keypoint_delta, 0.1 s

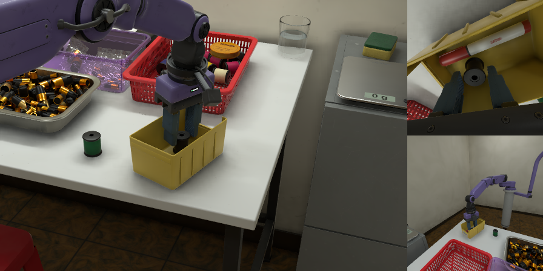R -24 522 852, -6 99 10, -76 2 -65, 39. Camera 567, 2 53 85, 100 -3 0

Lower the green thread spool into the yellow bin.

R495455500499500500499500499
